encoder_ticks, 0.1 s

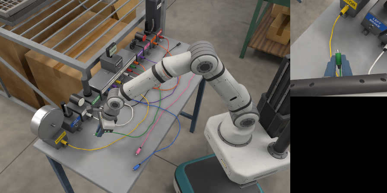R joints 14 31 97 10 28 -21, 689 -142 928, 42 -2 -91, -4 -100 0, 12. Torso joints 431. Base. Camera 711 588 1956, -21 -63 -75, -95 31 0
2212,2397,3150,2167,2372,1814,12,431,0,0,2048

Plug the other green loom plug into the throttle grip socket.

2239,2393,3162,2098,2352,1948,0,431,0,0,2048
